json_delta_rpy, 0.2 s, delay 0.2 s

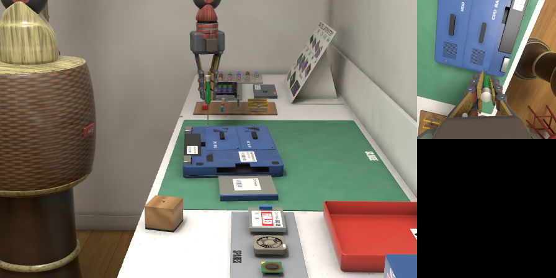R 498 186 136, -1 1 -100, -85 -52 0, 13. Base. Camera 939 -1522 511, -24 93 -28, 97 25 -1

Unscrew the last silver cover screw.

{"arm": {"position": {"x": -0.3, "y": 0.4, "z": -4.5}, "rotation": {"roll": -0.2, "pitch": -0.4, "yaw": -17.0}, "grip": 0.00}}
